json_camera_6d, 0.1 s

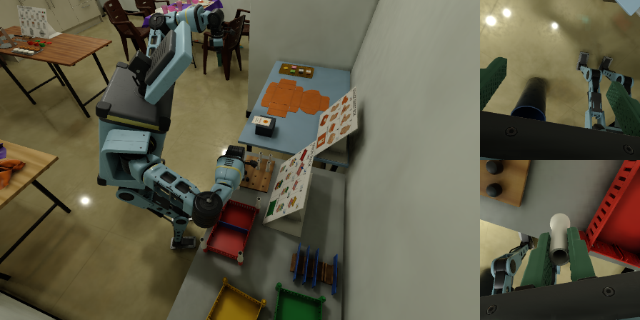R -15 109 1135, 1 66 75, 27 72 -63, 17. L -119 -575 1285, 0 66 75, 12 75 -66, 110. Base. Camera 1070, 0 -66 -75
{"right": {"position": [-0.015, 0.109, 1.135], "rotation": [0.962, -0.215, 0.170, 0.274, 0.723, -0.634], "gripper": 0.017}, "left": {"position": [-0.119, -0.575, 1.285], "rotation": [0.992, -0.095, 0.081, 0.125, 0.745, -0.655], "gripper": 0.110}, "base": [0.000, 0.000, 0.000]}

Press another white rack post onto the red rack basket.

{"right": {"position": [-0.052, 0.125, 1.112], "rotation": [0.962, -0.210, 0.175, 0.273, 0.724, -0.633], "gripper": 0.000}, "left": {"position": [-0.119, -0.576, 1.285], "rotation": [0.992, -0.095, 0.081, 0.125, 0.746, -0.654], "gripper": 0.110}, "base": [0.000, 0.000, 0.000]}
